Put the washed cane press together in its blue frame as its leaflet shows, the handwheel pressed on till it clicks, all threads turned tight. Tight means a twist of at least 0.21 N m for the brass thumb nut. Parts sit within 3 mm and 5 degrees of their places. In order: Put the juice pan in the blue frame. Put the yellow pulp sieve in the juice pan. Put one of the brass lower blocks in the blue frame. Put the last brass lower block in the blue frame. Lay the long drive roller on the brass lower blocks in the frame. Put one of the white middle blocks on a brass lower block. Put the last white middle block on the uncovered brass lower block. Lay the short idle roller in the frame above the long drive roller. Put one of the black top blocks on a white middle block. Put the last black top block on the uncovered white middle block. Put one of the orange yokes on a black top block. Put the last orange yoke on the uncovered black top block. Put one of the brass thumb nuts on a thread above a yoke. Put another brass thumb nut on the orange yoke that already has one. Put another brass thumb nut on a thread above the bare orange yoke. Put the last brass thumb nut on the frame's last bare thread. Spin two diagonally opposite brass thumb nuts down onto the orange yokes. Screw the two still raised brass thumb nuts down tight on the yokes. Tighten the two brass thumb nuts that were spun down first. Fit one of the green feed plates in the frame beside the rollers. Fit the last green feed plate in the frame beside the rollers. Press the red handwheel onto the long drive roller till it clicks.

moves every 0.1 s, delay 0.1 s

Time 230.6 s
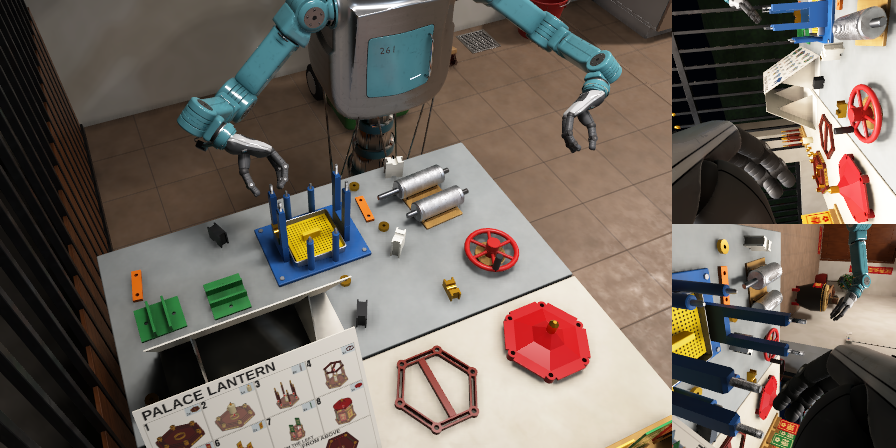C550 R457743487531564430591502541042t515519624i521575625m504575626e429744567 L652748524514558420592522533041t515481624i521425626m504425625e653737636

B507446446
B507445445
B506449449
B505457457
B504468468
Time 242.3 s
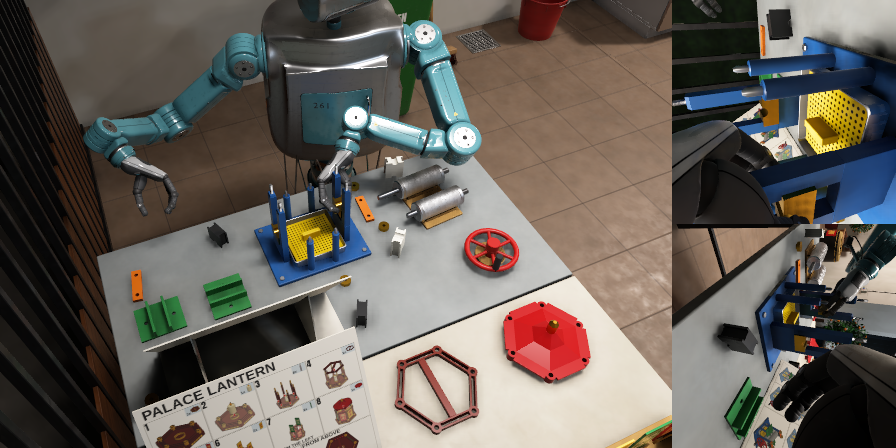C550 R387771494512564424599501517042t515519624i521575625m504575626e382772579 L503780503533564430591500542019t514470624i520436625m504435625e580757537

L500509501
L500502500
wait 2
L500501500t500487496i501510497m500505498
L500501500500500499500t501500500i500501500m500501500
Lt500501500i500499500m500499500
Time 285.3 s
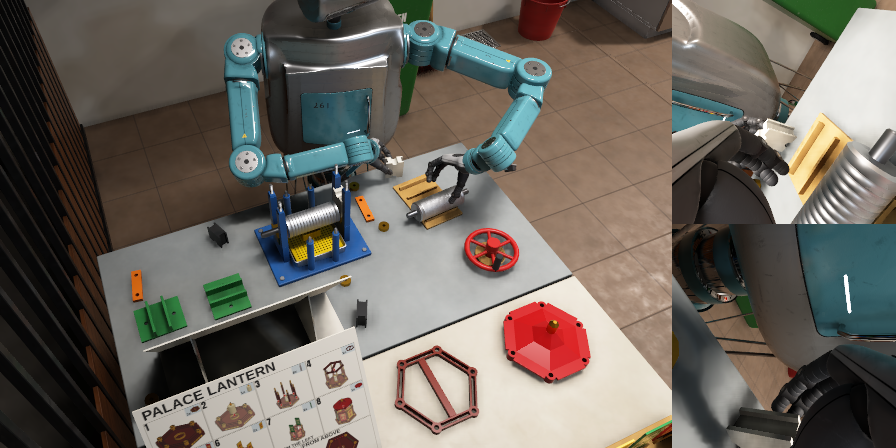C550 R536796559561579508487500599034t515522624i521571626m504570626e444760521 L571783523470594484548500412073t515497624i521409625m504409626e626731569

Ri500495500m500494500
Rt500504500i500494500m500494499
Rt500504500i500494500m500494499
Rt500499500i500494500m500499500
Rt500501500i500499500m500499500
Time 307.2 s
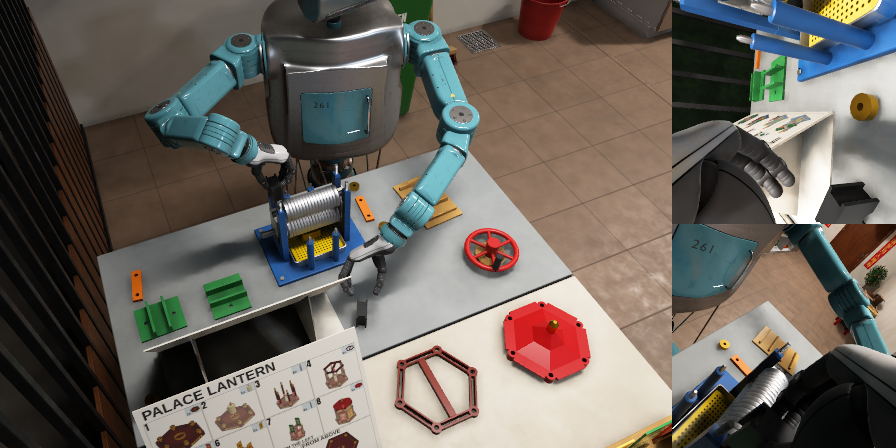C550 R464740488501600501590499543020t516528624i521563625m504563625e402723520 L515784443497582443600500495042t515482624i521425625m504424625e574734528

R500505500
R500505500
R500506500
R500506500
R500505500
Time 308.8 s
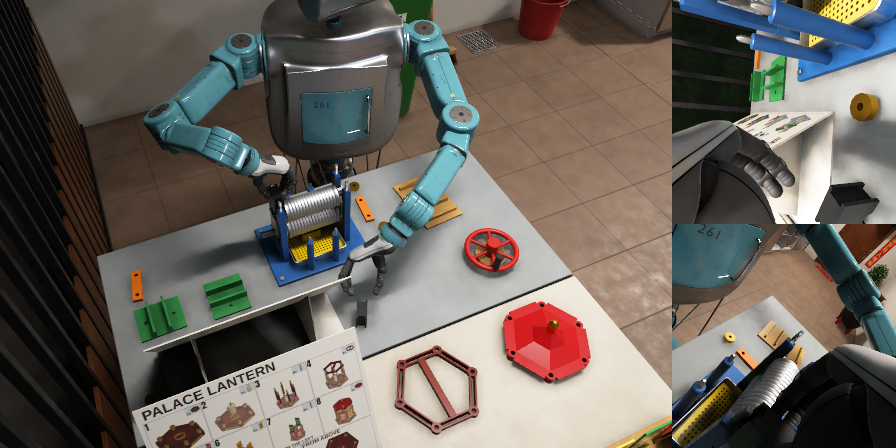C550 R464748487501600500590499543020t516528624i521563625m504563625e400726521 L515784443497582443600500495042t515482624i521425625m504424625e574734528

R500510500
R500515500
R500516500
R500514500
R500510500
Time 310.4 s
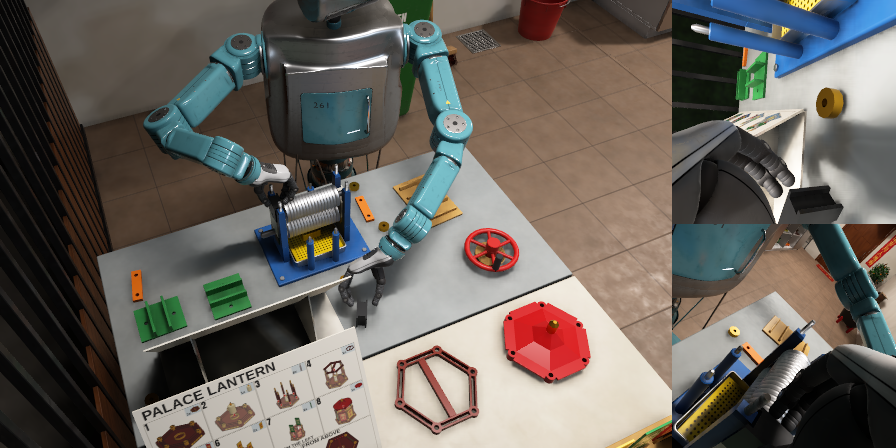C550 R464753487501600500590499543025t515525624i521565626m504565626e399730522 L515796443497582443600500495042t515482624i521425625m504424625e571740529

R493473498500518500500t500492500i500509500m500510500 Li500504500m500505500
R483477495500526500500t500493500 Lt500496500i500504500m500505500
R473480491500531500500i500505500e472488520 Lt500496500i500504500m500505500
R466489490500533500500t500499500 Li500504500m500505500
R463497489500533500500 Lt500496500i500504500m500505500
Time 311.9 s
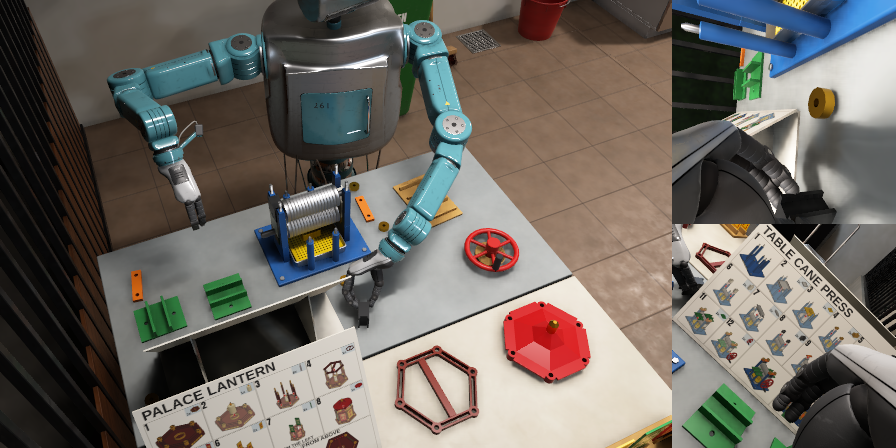C550 R417752473501600500537500407041t515518624i521575625m504575626e370724553 L515797443497582443600500495019t516472624i521437625m504437626e571741529

R467519490500532500500
R467520490500533500500e499499502 Li500512496
R467521490500533501500
R468521490499533501500
R469522490500533500500
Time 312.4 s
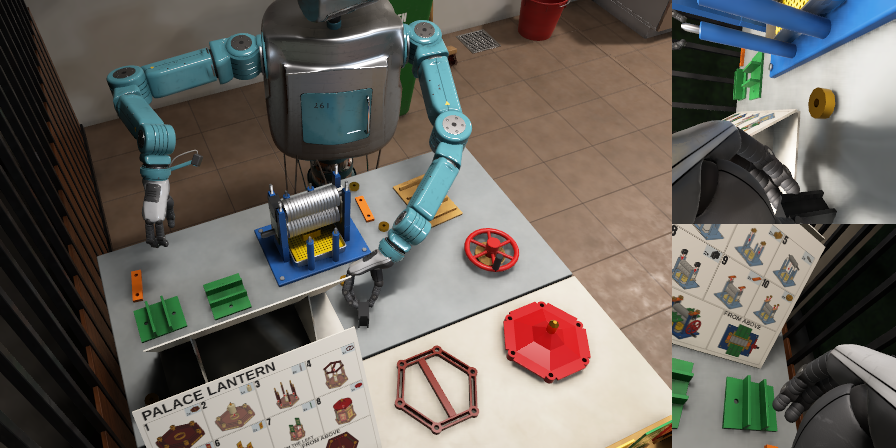C550 R399763467500600500478500402041t515518624i521575625m504575626e369725555 L515797443497582443600500495019t516471624i521437625m503437626e571741529

R469523490500533500500
R470524490500533501500
R471525491500533501500
R472526491500533500500
R473528492500533500500
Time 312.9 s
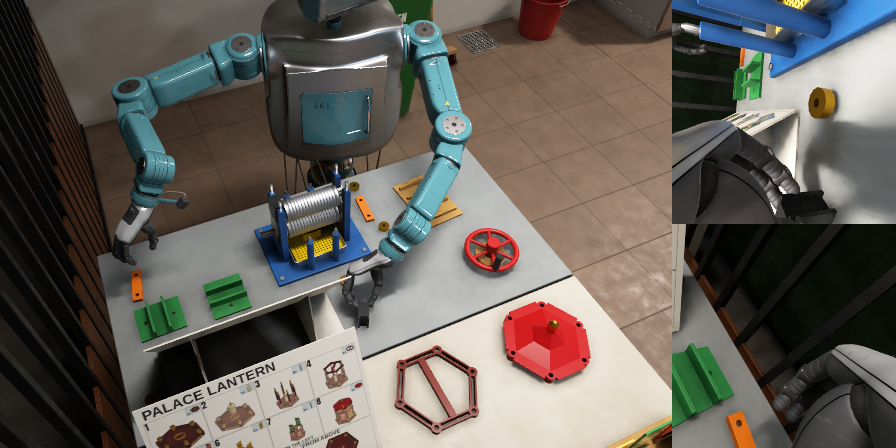C550 R383775462501600500426500433041t515518624i521575625m504575626e373729549 L515797443497582443600500495019t516472624i521437625m503437626e571741529

R478527493500530500500
R484525495500525501500
R490521497500517501500
R496518499500510500500 Lm501510496
R499510500500505500500
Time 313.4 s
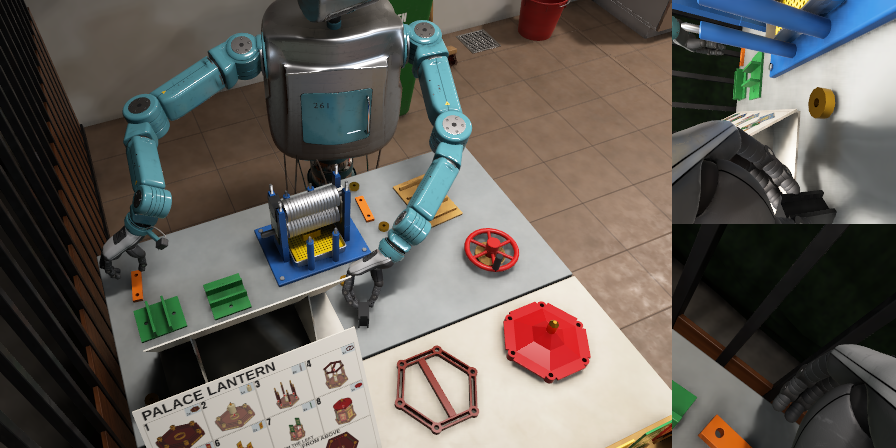C550 R373789459501600500404501473041t515518624i521575625m504575626e381736538 L515797443497582443600500495019t516472624i521437625m504437626e571741529

hold
hold
R500500500
hold
L500501499
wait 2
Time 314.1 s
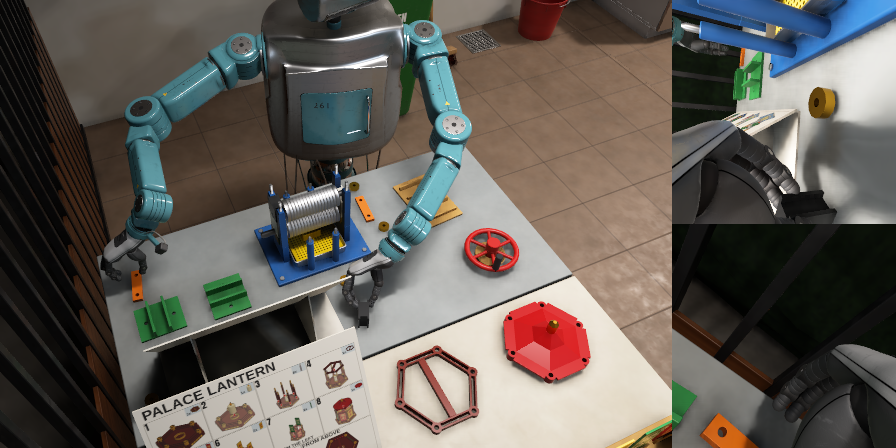C550 R373790459500600500403500474041t515518624i521575625m504575626e382736538 L515797443497582443600500495019t516472624i521437625m504437626e570741529

hold
L500492500
L500482500499501500500
L502471502494503502500
L504464506489504503500
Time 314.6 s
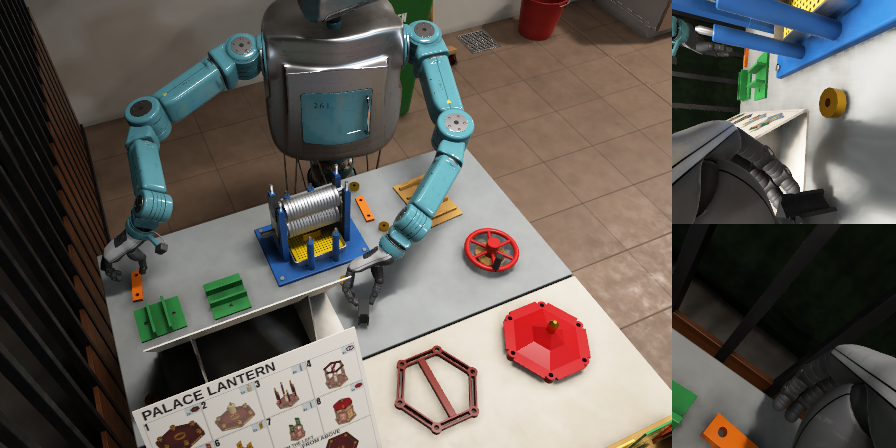C550 R373790459501600500403500474041t515518624i521575625m504575626e382736538 L515792443496581441600500493019t516472624i521437625m504437626e572740529

L506459515484504504500e547483512
L505457524481503506500e552479517
L503462529483502506500
L500469529487502505500
L498474527489502505500t500480493m501510495
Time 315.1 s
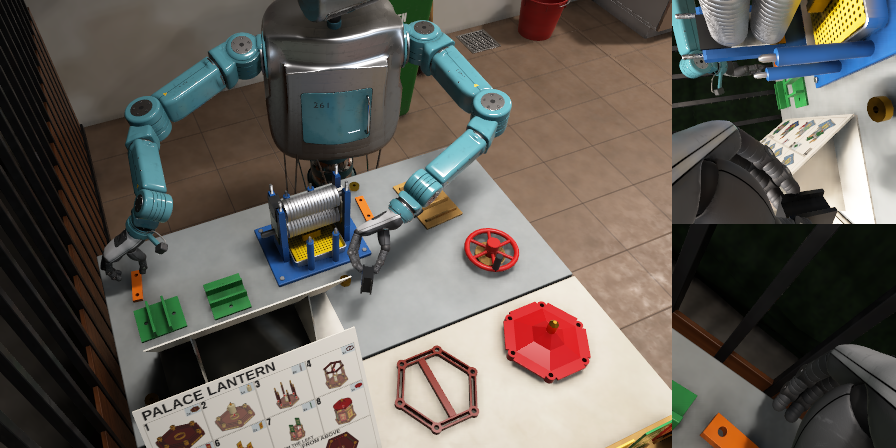C550 R373790459501600500403500474041t515518624i521575625m504575626e382736538 L518771452487560421599505488019t516472624i521437625m504437626e594730535

L496474531490501505500e525505518
L496471538492500505500e526528522
L498467540493498505500
L496464543495496504500
L494463547499493504500
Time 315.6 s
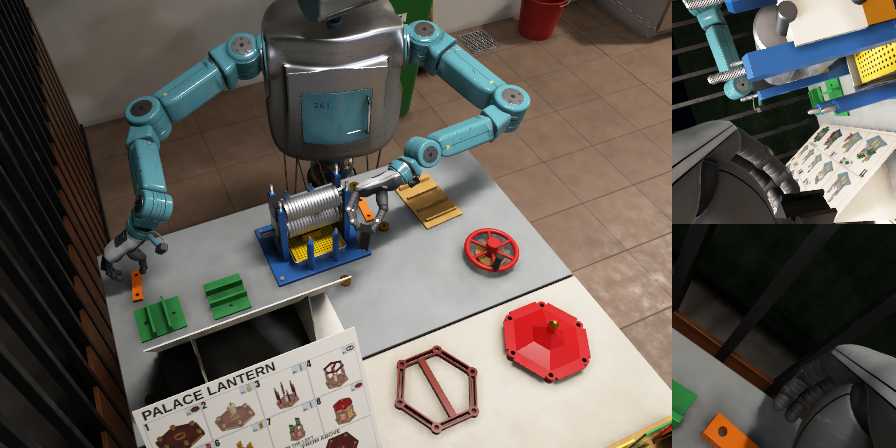C550 R373790459500600500403500474041t515518624i521575625m504575626e382736538 L516755471483546413598512487019t516472624i521437625m505437625e607734545

L492464549504491503500
L490465549509489501500
L487467550514487500500
L485470550517485499500
L482473549520484498500e457453467
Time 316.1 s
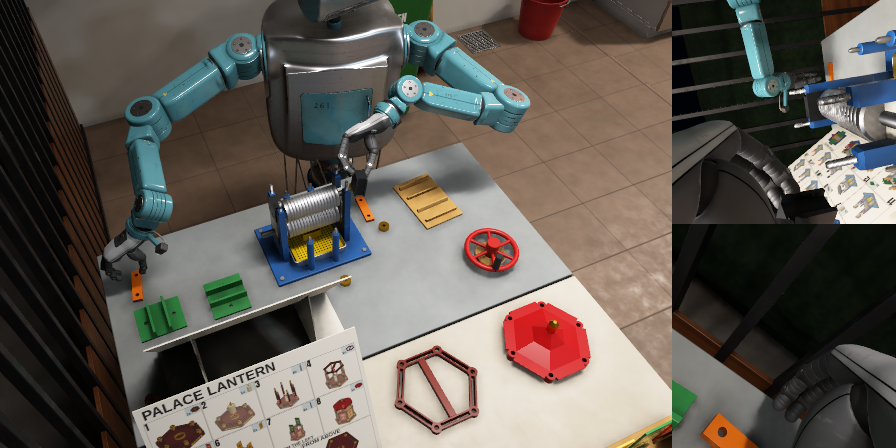C550 R373790459500600500403500474041t515518624i521575625m504575626e382736538 L512737497498558418598516509019t515472624i521437625m505438625e606733544

L479482541521484496500
L476498522519486495500e451463476
L477511503516488496500e460479484
L485516492512491497500
L493513492507495498500
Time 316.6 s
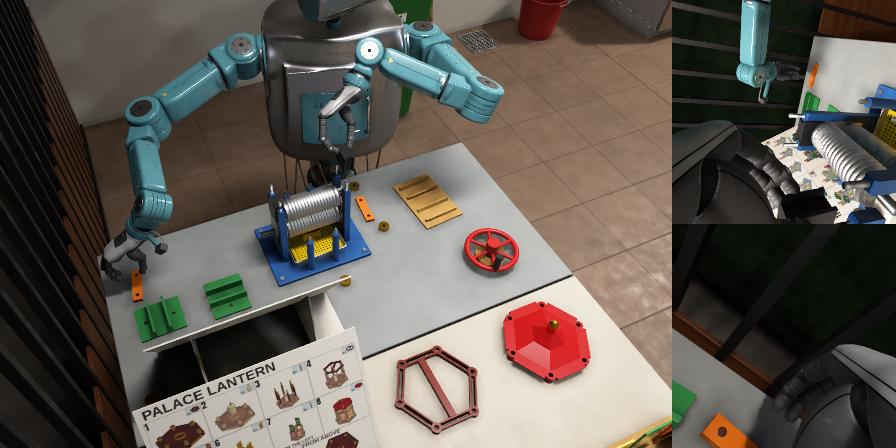C550 R373790459500600500403500474041t515518624i521575625m504575626e382736538 L502734510520580443593503537019t515472624i521437625m505438625e584715531

L498508496
L499502498t502479494i499511496
L499500500500500500500
hold
hold
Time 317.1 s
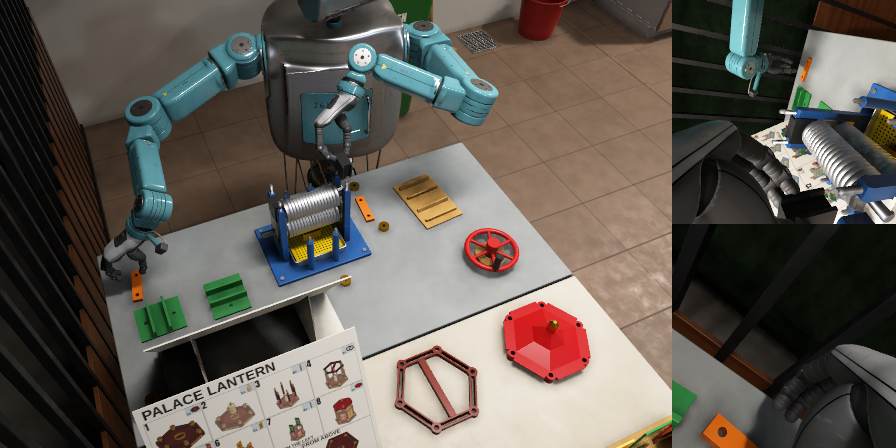C550 R373790459500600500403500474041t515518624i521575625m504575626e382736538 L501737509523582447592500540019t515472624i521438625m505438625e581715529

L499495501496501498500
L497493502492502497500
L497499502493503497500
L499506501495502497500
L500506501
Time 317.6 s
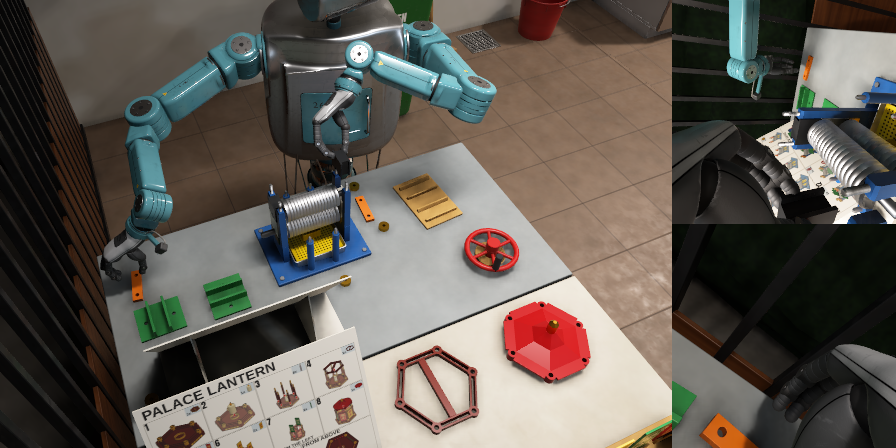C550 R373790459501600500403500474041t515518624i521575625m504575626e382736538 L500736509524576440593500537019t515472624i521438625m505438625e579714529

hold
hold
hold
L500501499
L500503499500500499500
L500505499
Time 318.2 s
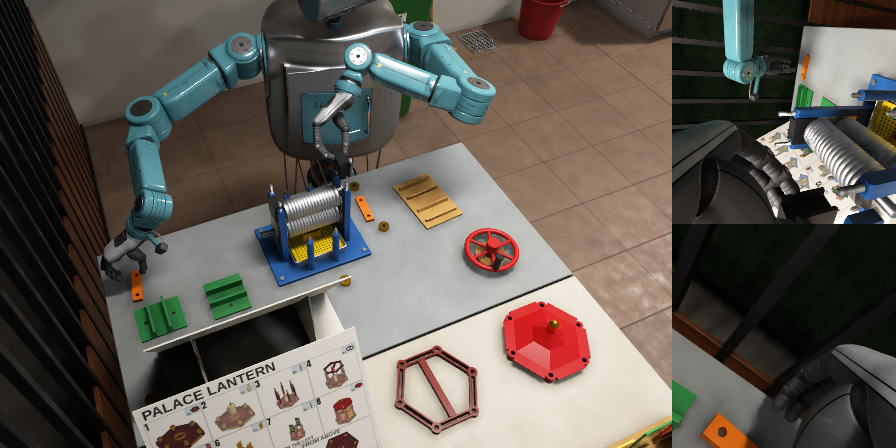C550 R373790459501600500403500474041t515518624i521575625m504575626e382736538 L500738509525575439593499537019t515472624i521438625m505438625e579714529

L500505500500500499500
L500505500
L500505500
L500506500
L500506500
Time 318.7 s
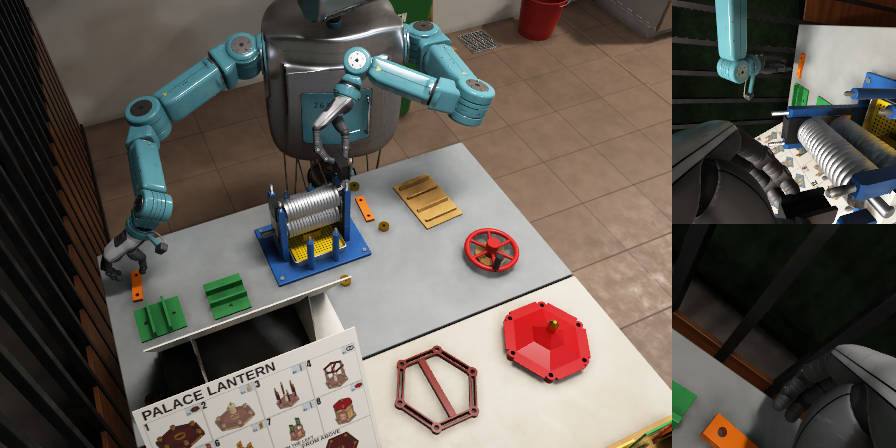C550 R373790459501600500403500474041t515518624i521575625m504575626e382736538 L500740509526575439593498537019t515472624i521438625m505438625e579715529

L500506500
L500505500
L500505501
L500506501
L500506500
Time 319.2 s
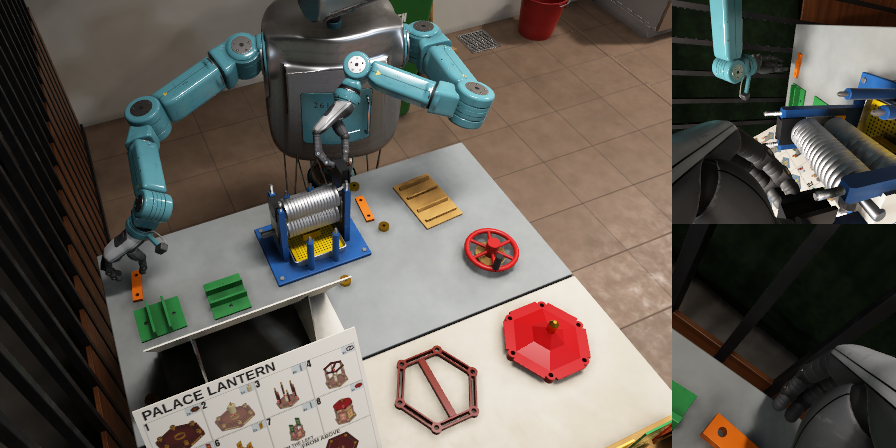C550 R373790459501600500403500474041t515518624i521575625m504575626e382736538 L500744509526575439593498537019t515472624i521438625m505438625e579717529

L500506500
L500506500
L500505500t503479494i500510497m499510496
L500505500
L500505500
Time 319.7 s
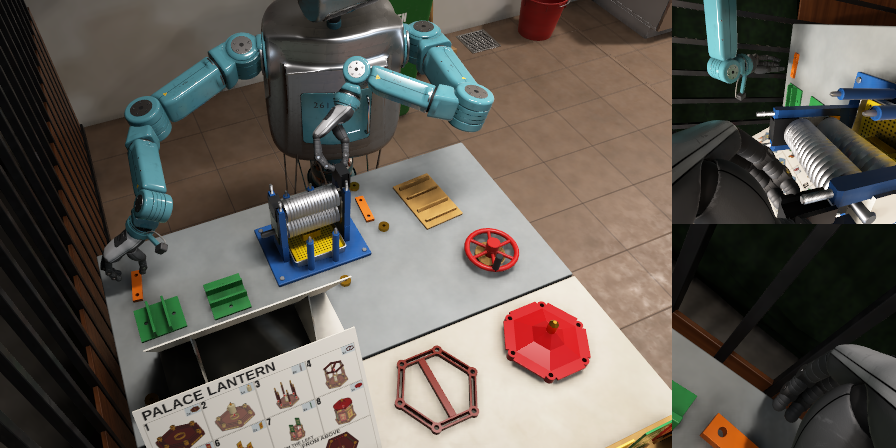C550 R373790459501600500403500474041t515518624i521575625m504575626e382736538 L500747509526575439593498537019t516472624i521437625m504438625e579719529

L500506500
L500506500
L500506499
hold
L500501500
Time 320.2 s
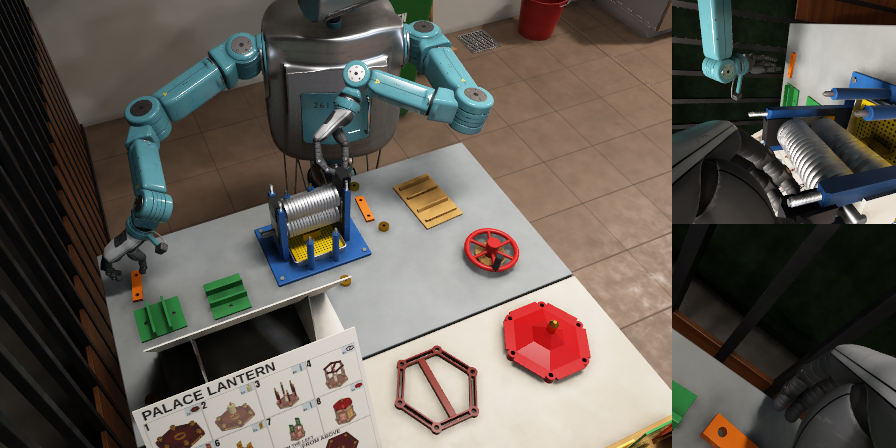C550 R373790459500600500403500474041t515518624i521575625m504575626e382736538 L500750509526575439593498537019t516472625i522437625m504438625e579721529

hold
hold
L500509500
L500517500
L500519500t501479493
L499516499
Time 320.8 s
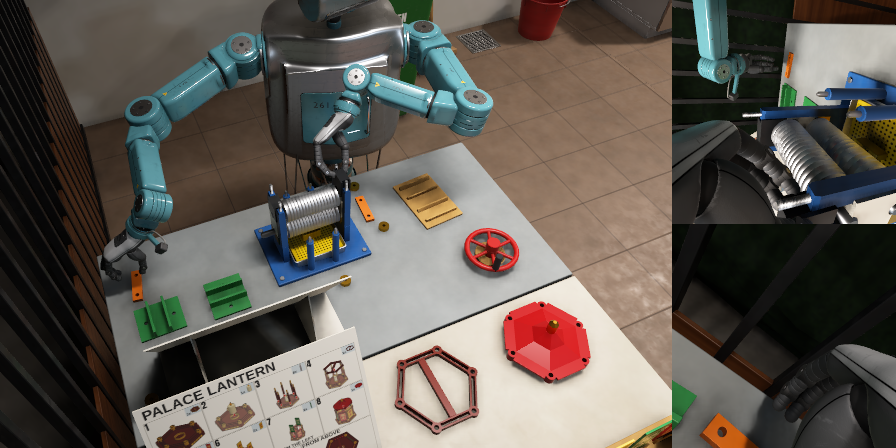C550 R373790459501600500403500474041t515518624i521575625m504575626e382736538 L500754509526575439593498537019t516473625i522438625m504438625e580725529

L500510500
L500504500
hold
hold
L500500500
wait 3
L500500500
hold
hold
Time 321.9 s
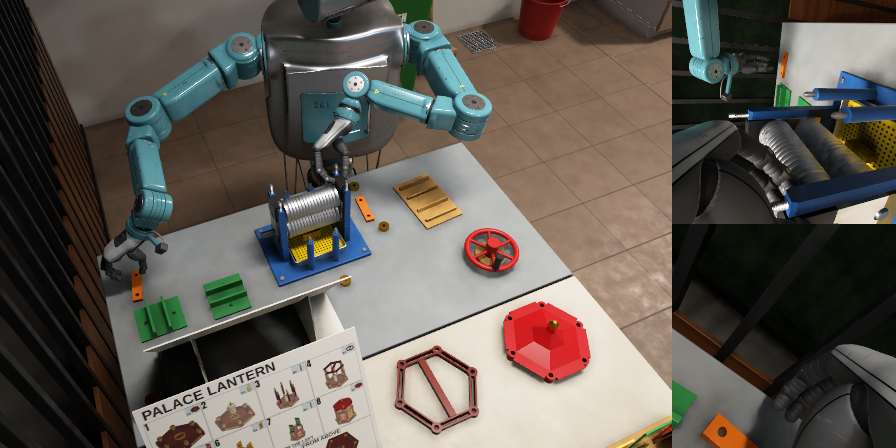C550 R373790459501600500403500474041t515518624i521575625m504575626e382736538 L500757509526575439593498537019t515473624i522438625m503438625e580726529

hold
R501509500 Lt501485496i499507498m501507497
R501519501 Lt500496499i500502499m500502499
R501526501 Lt500501500i500499500m500499500
R501526500 L500499501t500501500i500499500m500499500
R501522500 L498494505t500502500i500498500m500498500
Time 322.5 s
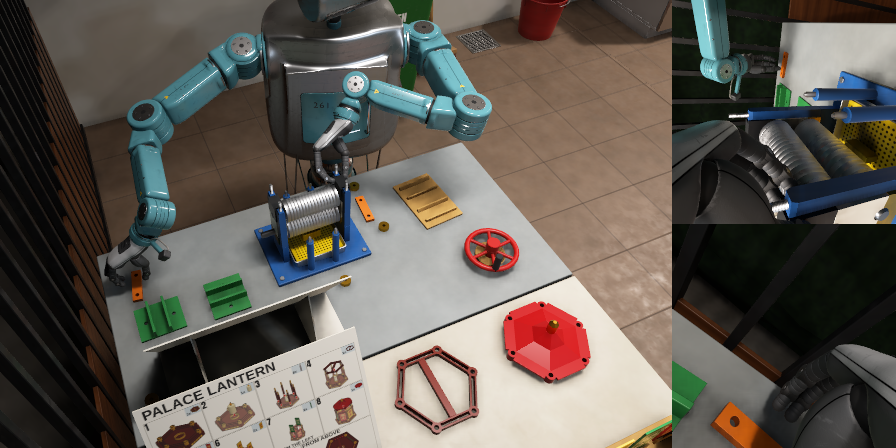C550 R374798460501600500403501474041t515518624i521575625m504575626e383739538 L500757509526575439593498537022t515474624i522436625m503437625e580726529

R500516500t500503500i500497500m500497500 L495487511t500499500i500499500m500500499
R499508500t500505500i500495500m500494500 L492478518501500501500t500503500i500496500m500496500
Rt500505500i500495500 L494474522504500502500t500508500i500491500m500489500
Rt500505500i500495500m500495500 L508482524510501504500t500507500
R501501500t500504500i500495500m500494500 L523497524515501506500i500493500
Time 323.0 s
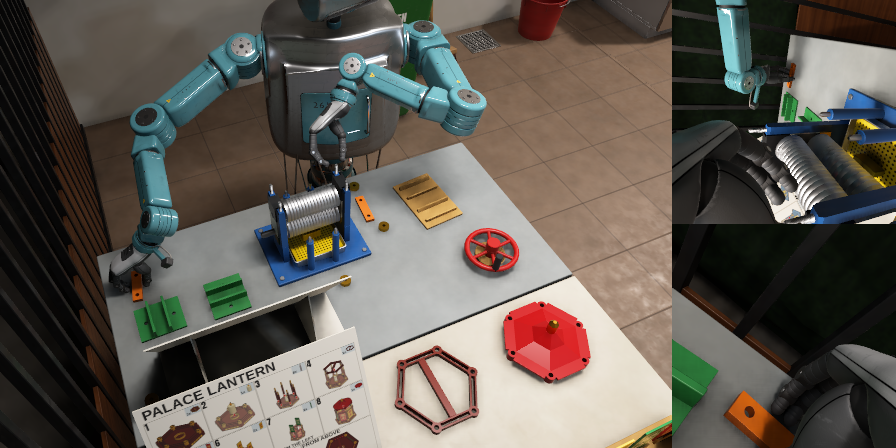C550 R373803460500600500403500474032t515523624i521570625m504570625e384741537 L497748517524578442593498537034t515479625i521430625m504430625e575722528

Rt500504500i500495500 L533518517518501507500t500501500
Rt500504500i500495500m500495500 L535536510519500507500
Rt500504500i500495500m500495500 L532547504520500507500
Rt500504500i500494500m500494500 L527550501519501507500
Rt499500500i500498500m500499500 L521550500518501507500
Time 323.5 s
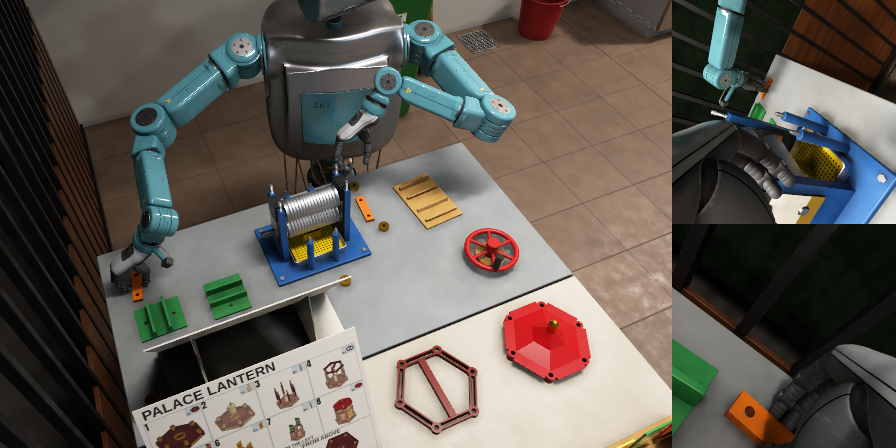C550 R374803460500600500403500474022t516527625i521564626m504564626e384741537 L513763525512595471594499535041t515482625i522425625m504425625e597736538

Rt500508498i500495498m500498498 L516548499517501507500
Rt501517495i499491496m500496497 L511542498515501506500
Rt502522493i499487495m500493497 L507536498512500505500
L503528499508500503500
L501521499505500502500
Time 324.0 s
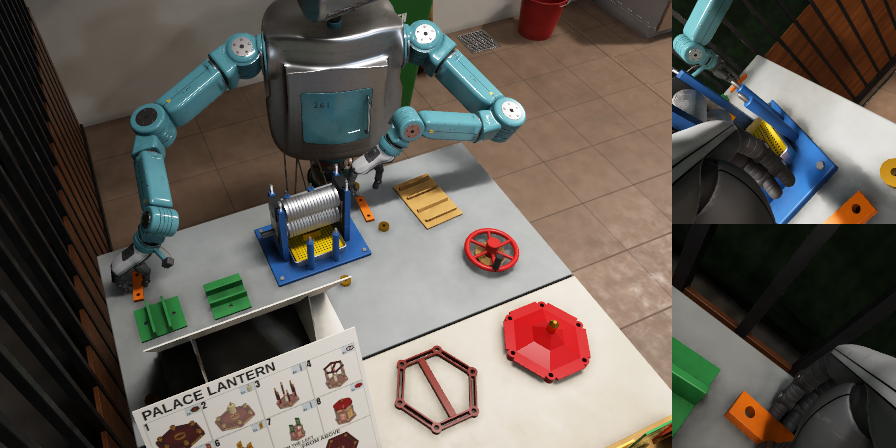C550 R374803460501600500403501474019t515529624i521562625m504563625e384742537 L519787526501600498594500533041t515481625i522425625m504425625e610751554

L500511499
hold
hold
hold
R500491500
R500480500500499500500
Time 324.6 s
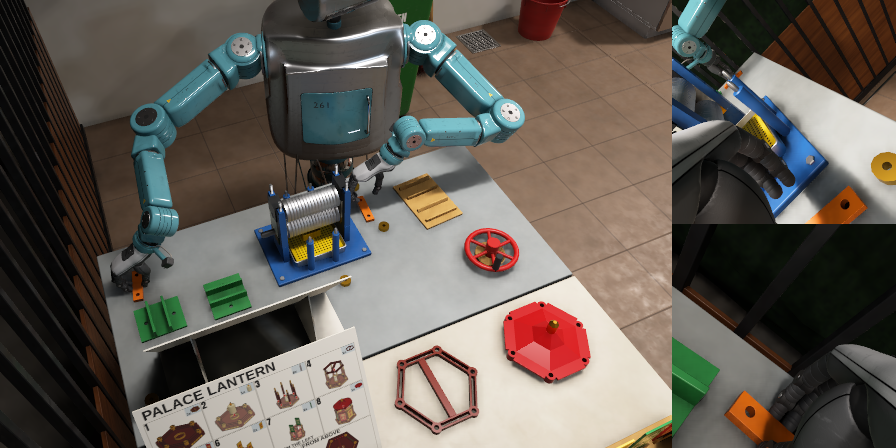C550 R374803460501600500403501474019t515529624i521562625m504563625e384741537 L519790526500600500594500533041t515481625i522425625m504425625e610752555

R503473501500493500500
R507472502500485500500
R513471504500476500500
R520471506500471500500
R525471507500468500500
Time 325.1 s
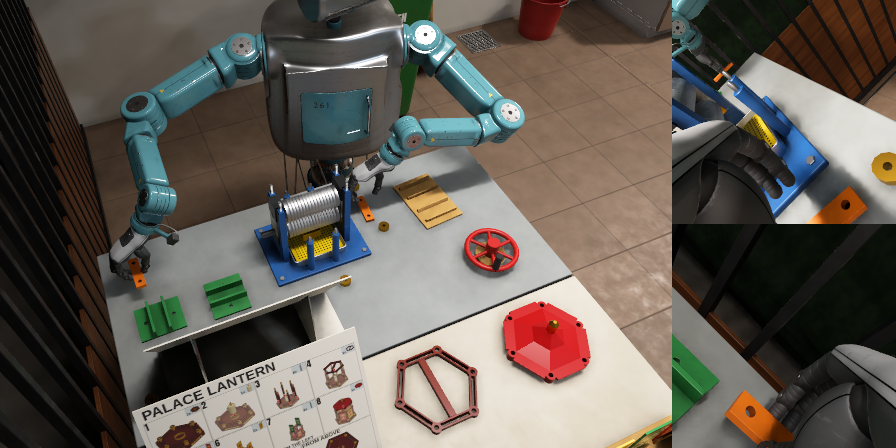C550 R378789461500600500414500450019t515529624i521562625m504563625e378736543 L519790525500600500594500533041t515481625i522425625m504425625e610752555

R527472508500467500500
R529473509500467499500e487484519
R530474509500467499500 Le501496499
R530475509501467499500
R531476509501467499500
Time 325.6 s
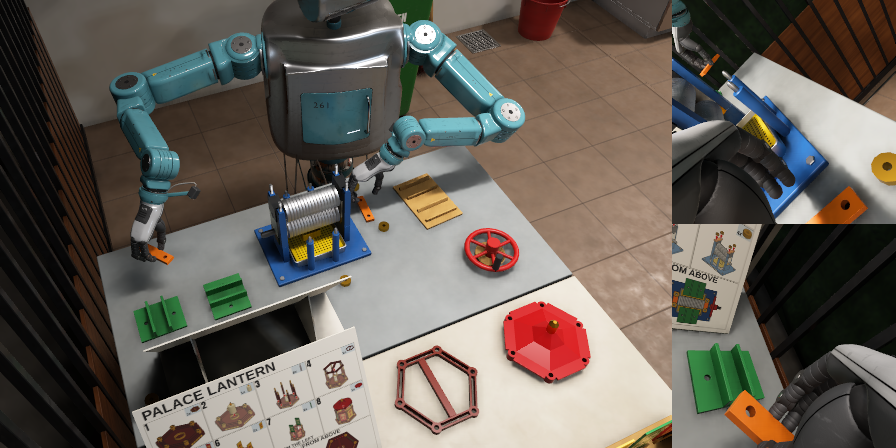C550 R393775466500600500457500410019t515529624i521562625m504563625e371729553 L519790526500600500594500533041t515481625i522425625m504425625e610752555

R531477509500467499500 L500500500
R532477509500467500500
R532477509500468500500
R533478509500468499500
R533478509500467499500
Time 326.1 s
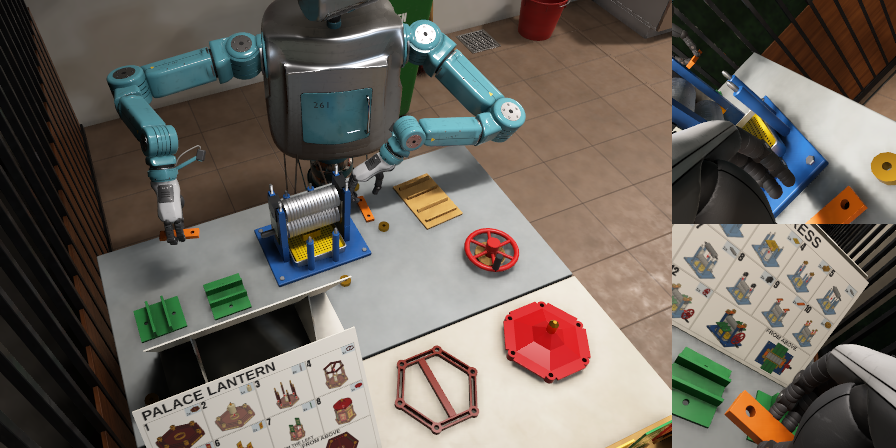C550 R409763471499600500516500401019t515529624i521562625m504563625e369726557 L519790526500600500594500533041t515481625i522425625m504425625e610751555

R533479509501467499500
R533480509501467499500
R534480509500467500500
R534481510500467500500
R534481510501467500500e515497475
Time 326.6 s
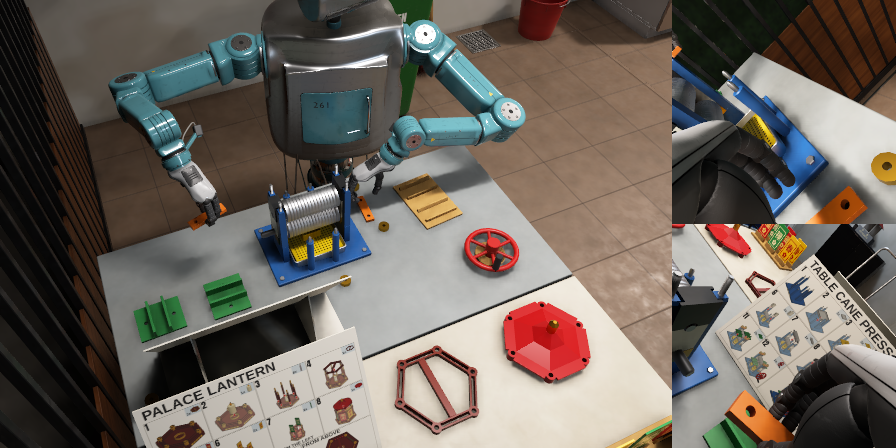C550 R427752476500600500570500428019t515529624i521562625m504563625e372725550 L519790526500600500594500533041t515481625i522425625m504425625e610751555

R534482510501467499500e517496474
R535482510500468500500
R535484510500468500500
R535485511500467500500
R536486511500467500500
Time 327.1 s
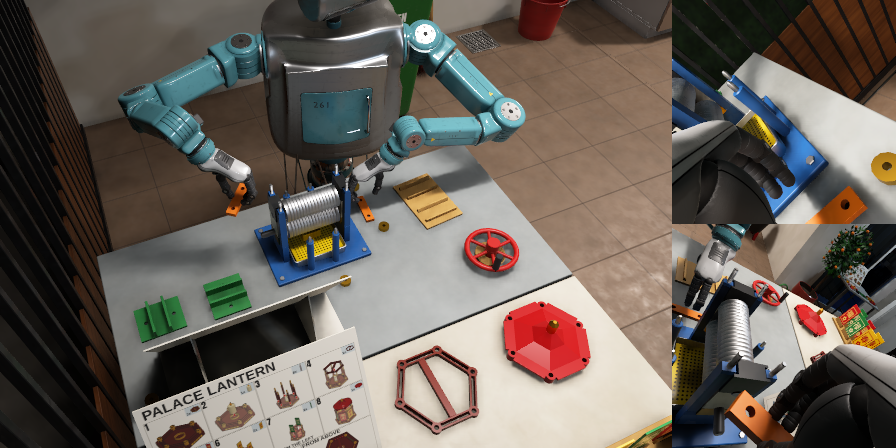C550 R445743482500600500598501481019t515529624i521562625m504563625e382724536 L519790526500600500594500533041t515481625i522425625m504425625e610751555

R536488511500468500500
R533494510500471500500
R529500508501475500500
R518507505501482500500e518500488
R509511503500489500500
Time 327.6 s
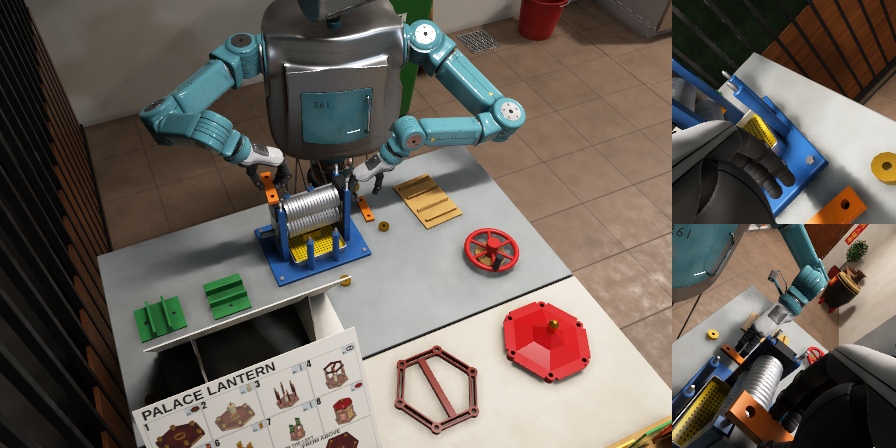C550 R462740487500600501594500533019t515529624i521562625m504563625e398724523 L519790526500600500594500533041t515481625i522425625m504425625e610751555

R502508501500495500500
hold
R500500500
hold
R500500501
R500501502499499498500
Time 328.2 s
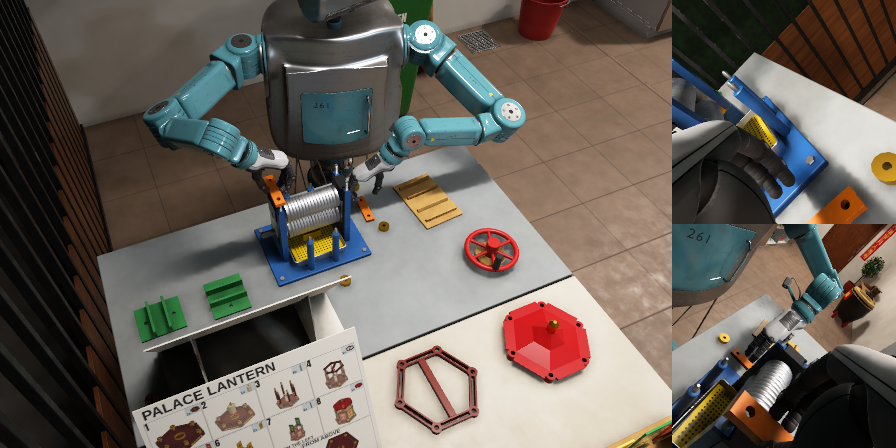C550 R463743487499600501592500540019t515529624i521562625m504563625e400724521 L519790526500600500594500533041t515481625i522425625m504425625e610752555

R500502503499498497500
R500504502
R501504500500500499500
R501504500
R500503500
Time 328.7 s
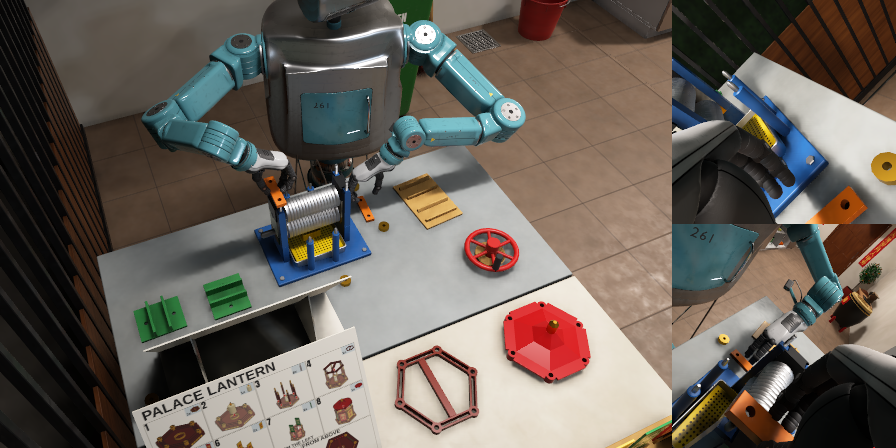C550 R464745488503600500591498541019t515529624i521562625m504563625e399726522 L519790526500600500594500533041t515481625i522425625m504425625e610752555

R500502500
R500502500
R500503500
R500503500
R500504500
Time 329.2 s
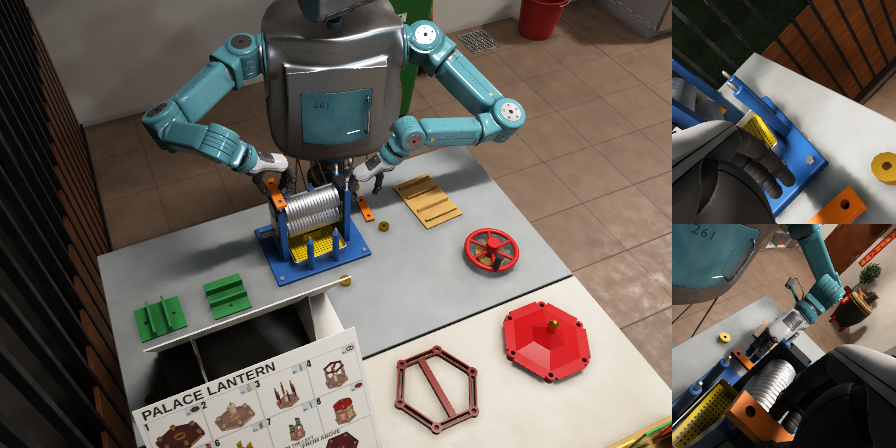C550 R464747488503600500591498541019t515529624i521562625m504563625e398727522 L519790526500600500594500533041t515481625i522425625m504425625e610752555

R500504500
R500505500
R500505500
R500505501
R500505501
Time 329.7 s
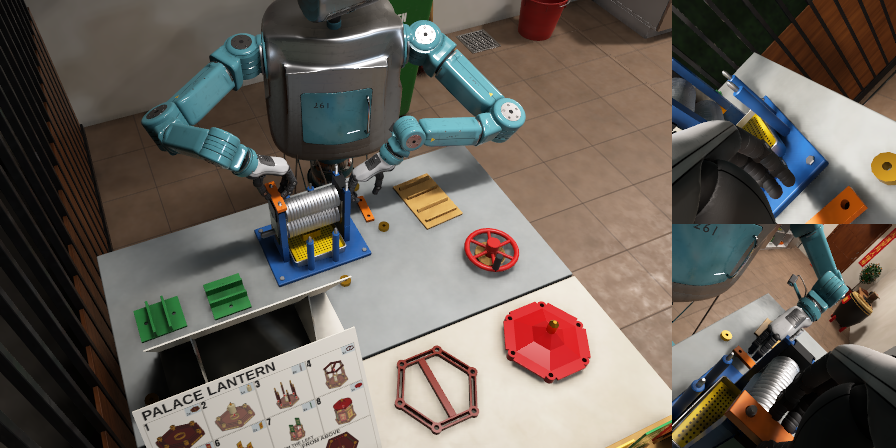C550 R464749488503600500591498541019t515529624i521562625m504563625e398728522 L519790526500600500594500533041t515481625i522425625m504425625e610752555

R500505500
R500505500
R500504500
R500504500
R500503500
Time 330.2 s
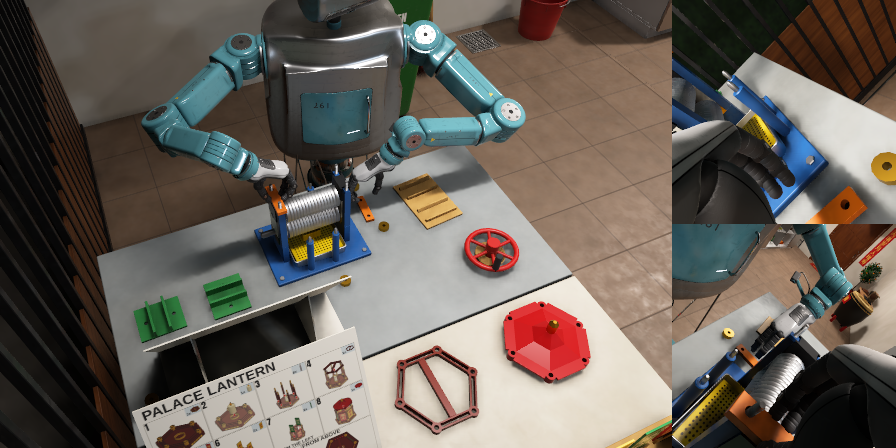C550 R464752488503600500591498541019t515529624i521562625m504563625e398729523 L519790526500600500594500533041t515481625i522425625m504425625e610752555

R500500500
hold
hold
R500500500
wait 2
Rt501518495i499489497 L500509500
Rt500508498i500496499m500497499 L500519500
Rt500499500i500501500m500501500 L500525500
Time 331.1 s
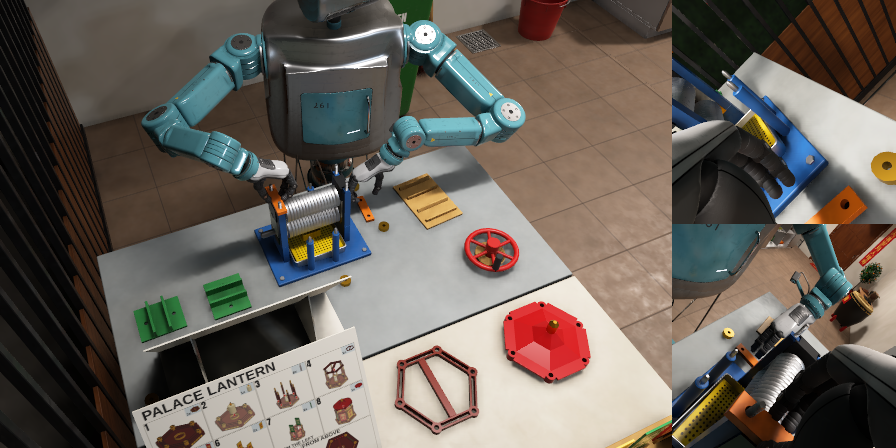C550 R464752488503600500591498541019t515529624i521563625m504563625e398730523 L519792526500600500594500533041t515481625i522425625m504425625e610753556

R500499500t500499500 L500525500
R500492500t500498500i500502500m500502500 L499521500
R500484500t500501500i500499500m500499500 L500516500t500496500i500502500m501502500
R500477500t500498500i500502500m500503500 L500509501t500494500i500504500m501505500
R500476500t500493500i500508500m500508500 Lt500494500
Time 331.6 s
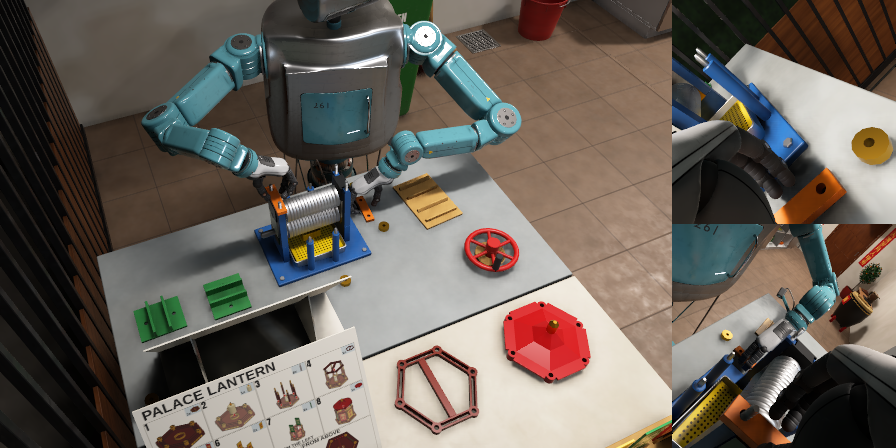C550 R464748488503600500591498541023t515527624i521564625m504565625e398728522 L519803526500600500594500533040t515481625i521425625m504425625e609757558

R500488500t500488500i500513500m500513500 L500501500t500494500i500504500m500505500
R500502499t500490500m500511500 Lt500494499i500504500m500505500
Ri500507500 Lm500505500
Rt500498500 Lt500494499i500504500m500505500
Lt500496500i500504500m500505500
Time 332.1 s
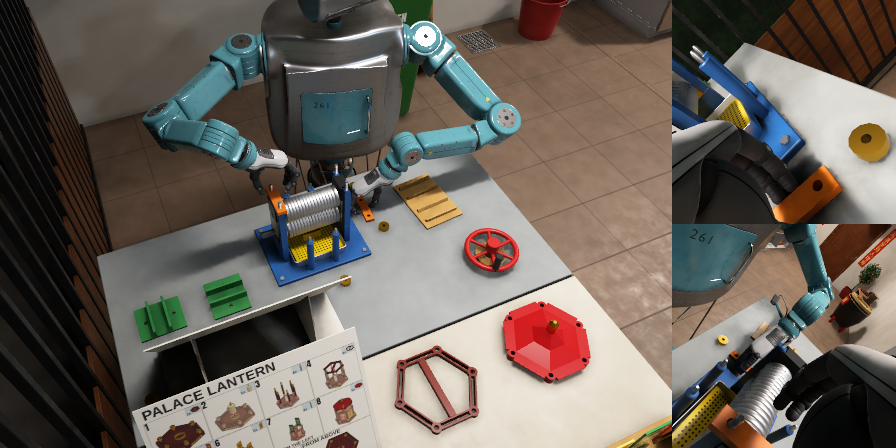C550 R464744488503600500591498541046t515516624i521577625m504577625e399726522 L519803526500600500594500533027t515475624i521432625m504433625e609758558

Lm499500500
R500501500 Lt500497500i500504500m500499500
Lt500501500i500504500
Lt500499500i500499500m500501500
Lt501492498i499504499m500504499
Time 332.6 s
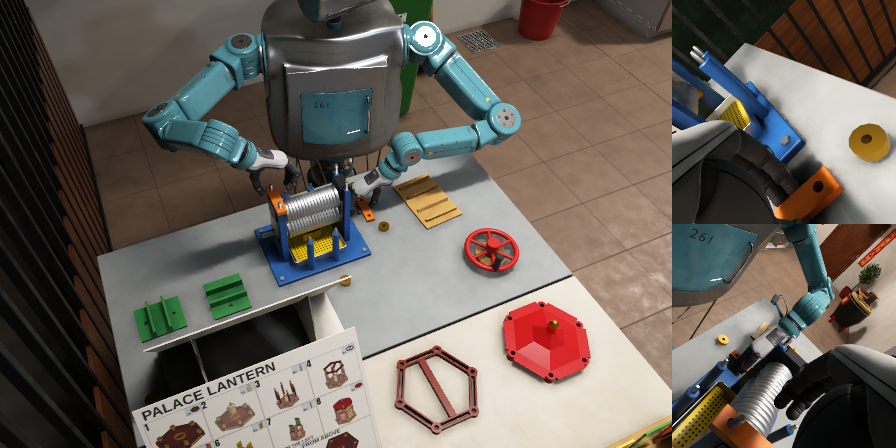C550 R464744488503600500591498541047t515516624i521578625m504578625e399726522 L519803526500600500594500533022t515473624i522436625m504434625e609758558

L500499500t502483495i499508497m500506498
L500491500t502478493i499512496m500507497
L500479500t502480494
L500465500i500513496m500507497
L499454499500499500500
L498445498
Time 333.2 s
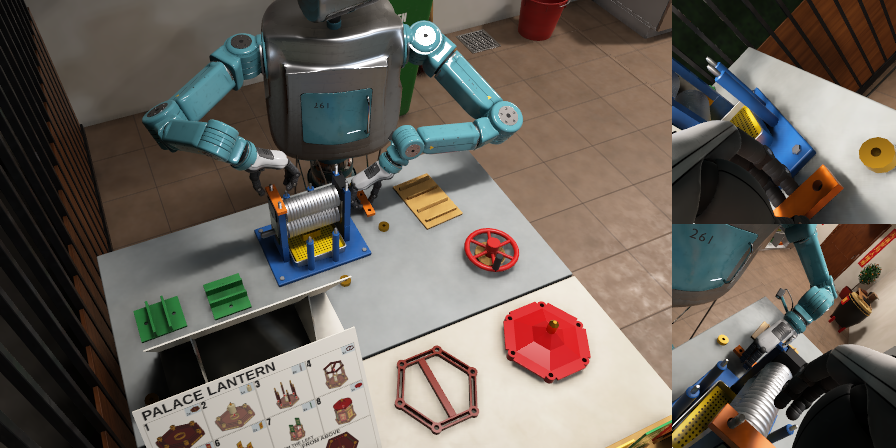C550 R464744488503600500591498541047t515516624i521578625m504578625e399726522 L519793526500600500594500534018t515470624i521436625m504436625e610752555

L497439497500498500500
L496437495e493465478
L494437492500498500500
L491438488
L487440484501498500500
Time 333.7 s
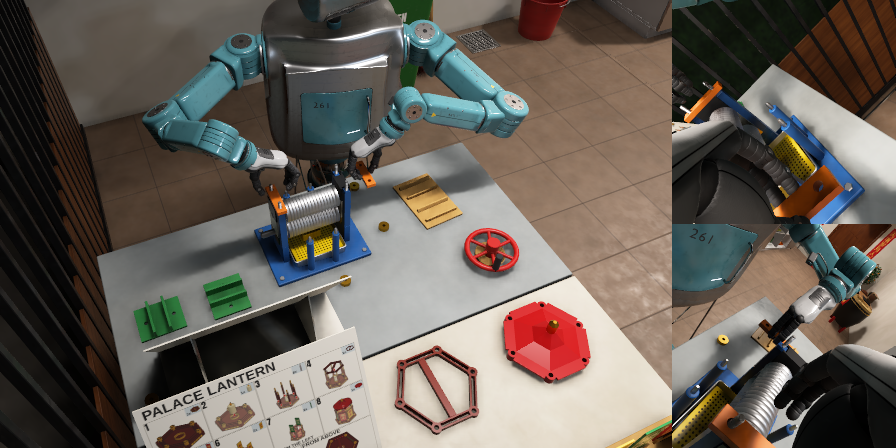C550 R464744488502600500591498541047t515516624i521578625m504578625e399726522 L517764523500600499593500536018t515470624i522437625m504436625e607738546

L481447477
L477457471500498500500
L475475469
L477493470
L484507478499499500500
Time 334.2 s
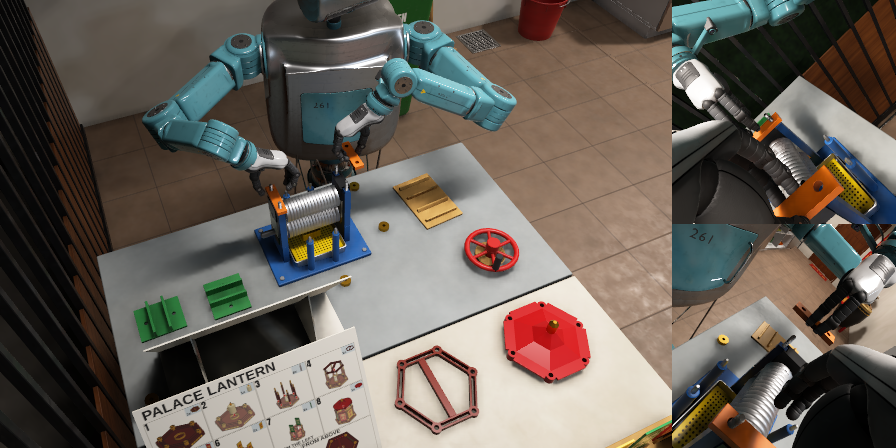C550 R464744488502600500591498541047t515516624i521578625m504578625e399726522 L507739511500600500592500539018t515470624i522437625m504436625e592724534

L491513487
L496511495
hold
hold
hold
